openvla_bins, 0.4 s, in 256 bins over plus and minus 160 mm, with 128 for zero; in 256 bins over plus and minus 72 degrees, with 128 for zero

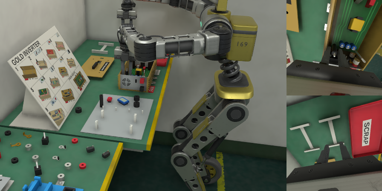R -97 -390 1909, -3 88 47, 98 10 -14, 33. L -80 -111 1544, -3 88 48, 98 11 -14, 24. Base. Camera 710, 3 -88 -48

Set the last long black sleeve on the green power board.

128 128 128 128 128 128 77 129 111 119 128 128 128 55 128 128 128
